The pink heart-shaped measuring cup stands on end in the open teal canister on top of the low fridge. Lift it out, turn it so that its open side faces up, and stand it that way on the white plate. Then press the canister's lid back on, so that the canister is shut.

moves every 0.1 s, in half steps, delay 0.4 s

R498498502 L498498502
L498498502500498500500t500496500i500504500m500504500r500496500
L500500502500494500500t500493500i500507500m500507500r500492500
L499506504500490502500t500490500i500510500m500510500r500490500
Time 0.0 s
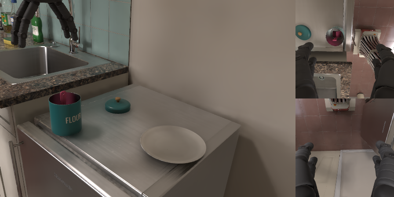C524 R398527328500600500564500577126t518426647i518574647m482574647r482426647e328479287 L437534419500600500436500423126t518574647i518426647m482426647r482574647e407499492

L499512506498484502500t500489500i500511500m500511500r500490500
L501516508497476504500t500491500i500511500m500511500r500490500e499526508
L501518508499472504500t500493500i500511500m500511500r500489500
R500496500 L500520510499470504500t500495500i500511500m500511500r500489500
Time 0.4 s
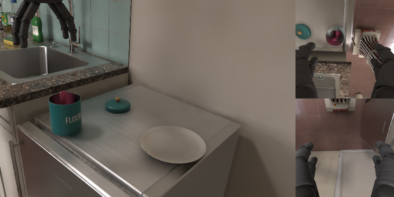C524 R398527328500600500564500577126t518426647i518574647m482574647r482426647e328479287 L437534419499600500439500420118t518567647i518433647m482433647r482566647e407499492

L501518508499470504500t500495500i500511500m500511500r500489500
L499520508499472506500t500494500i500511500m500511500r500489500
L501520508499470506500t500493500i500511500m500511500r500489500
L502520511499470504500t500492500i500512500m500512500r500489500
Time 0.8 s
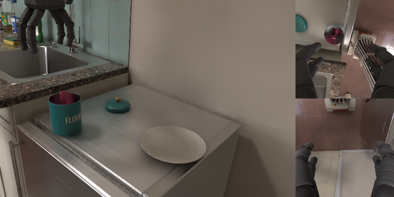C524 R398527328500600500564500577126t518426647i518574647m482574647r482426647e328479287 L437539421497600498456497410094t518557647i518446647m482446647r482554647e407504493

L502520511499470504500t500491500i500512500m500512500r500488500
R498498502 L501520508499470504500t500491500i500512500m500512500r500488500
L501520508499470504500t500491500i500512500m500512500r500488500
L502520509499472506500t500491500i500505500m500505500r500495500
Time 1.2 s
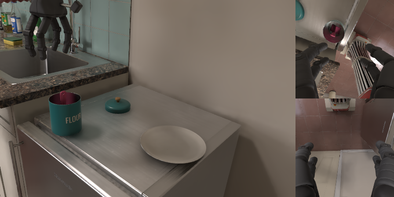C524 R398527328500600500564500577126t518426647i518574647m482574647r482426647e328479287 L437544423494600497477495403073t518549647i518459647m482459647r482541647e406507495

L502518509501472506500t500490500i500505500m500505500r500495500
L502520509501470506500t500490500r500496500
L502520509501470504500t500499499i500503499m500503499r500497499
L502520509501470504500t500492498i500514496m500514496r500485496
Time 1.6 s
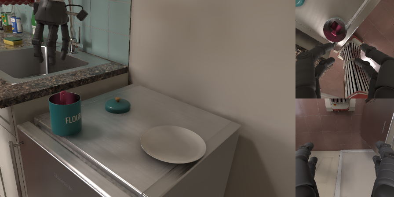C524 R398527328500600500564500577126t518426647i518574647m482574647r482426647e328479287 L438548424491599494499494400049t518538647i518472647m482472647r482529647e404510496

L502518509501472506500t500497500i500501500m500501500r500499500
L504518509501472506500
L504520509501470506500t500498500i500499500m500499500r500501500
L504520509503470507500t500498500i500497500m500497500r500503500
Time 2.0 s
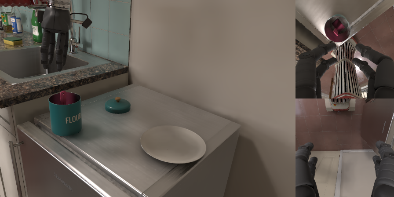C524 R398527328500600500564500577126t518426647i518574647m482574647r482426647e328479287 L439553426488599493522496403037t518530646i518477646m482477646r482523646e403513498

L502518509503472507500i500498500m500498500r500502500
L502520509503472507500i500497501m500497501r500503501
L502520509503470507500
L501520508503470505500
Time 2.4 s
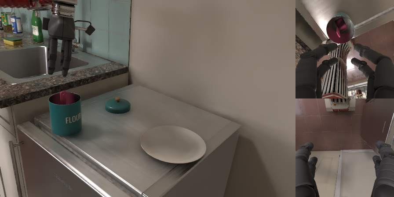C524 R398527328500600500564500577126t518426647i518574647m482574647r482426647e328479287 L440558428485598491543499410031t518525646i518478646m482478646r482522646e402514499

L500520510503472507500
L500518510503474507500
L501516508503476505500
L499512506501482504500
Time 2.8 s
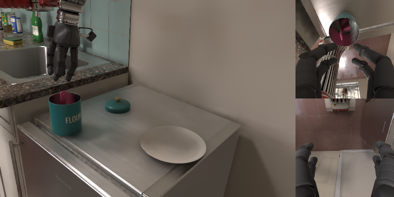C524 R398527328500600500564500577126t518426647i518574647m482574647r482426647e328479287 L440563429482598490562503421033t518525646i518475647m482475647r482525647e401516499

L497506504502488502500
L498502502
L500498500500498500500
hold
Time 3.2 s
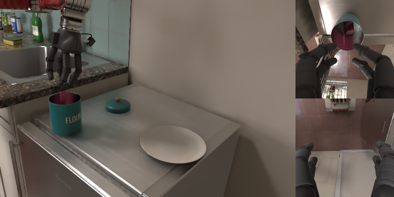C524 R398527328500600500564500577126t518426647i518574647m482574647r482426647e328479287 L440567431479597488574508433033t518525646i518475647m482475647r482525647e400517500

hold
L498498502
hold
Lt500498500i500502500m500502500r500498500
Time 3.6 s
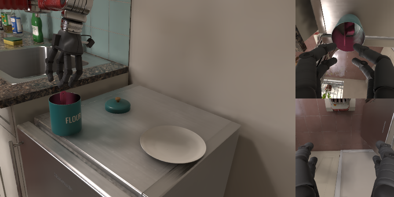C524 R398527328500600500564500577126t518426647i518574647m482574647r482426647e328479287 L440567431479597488576508436033t518525646i518475647m482475647r482525647e400517500

L498504500t500496500i500505500m500505500r500495500
L496512499t500496500
L492522499500498500500t500496500i500505500m500505500r500495500
L490530498t500496500i500505500m500505500r500495500
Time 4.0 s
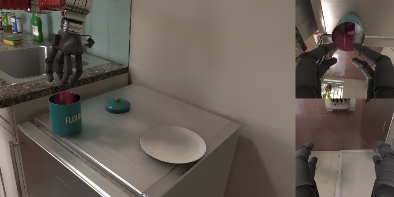C524 R398527328500600500564500577126t518426647i518574647m482574647r482426647e328479287 L440567431479597488576508435033t518524646i518475647m482475647r482525647e400517500

L488534498500498500500t500496500i500505500m500505500r500495500
L490532498500498500500t500496500i500505500m500505500r500495500
L494524499500498500500t500496500i500505500m500505500r500495500e499492504
L496514499t500496500i500505500m500505500r500495500
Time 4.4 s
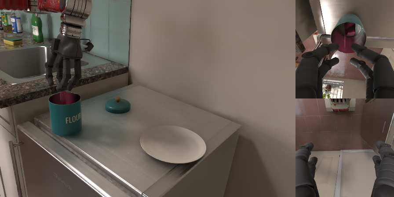C524 R398527328500600500564500577126t518426647i518574647m482574647r482426647e328479287 L439572430479597488576508436022t518519646i518481647m482481647r482519647e399517501

L496504499t500496500i500505500m500505500r500495500
Lt500496500i500505500m500505500r500495500
Lt500496500i500505500m500505500r500495500
Lt500496500i500505500m500505500r500495500
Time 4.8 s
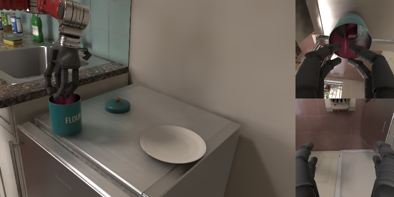C524 R398527328500600500564500577126t518426647i518574647m482574647r482426647e328479287 L438578430479597488577509437011t518514646i518487647m482487647r482513647e399517501

Lt500496500i500505500m500505500r500495500
Lt500498500i500502500
Lt500496498i500508496m500507496r500493496
Lt500491495i500515492m500514492r500486492
